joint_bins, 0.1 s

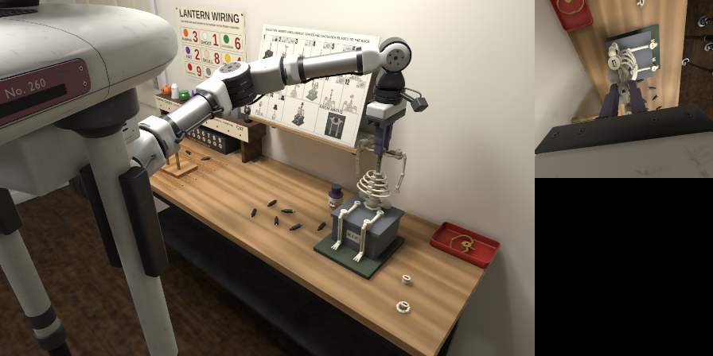R joints 14 105 86 65 78 99 32, 657 -466 1084, 0 -1 -100, -92 39 0, 19. Torso joints 662. Base. Camera -223 -500 1482, 81 31 -50, 35 -94 -2

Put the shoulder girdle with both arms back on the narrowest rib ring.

128 127 128 129 128 127 128 25 128 128 128 128
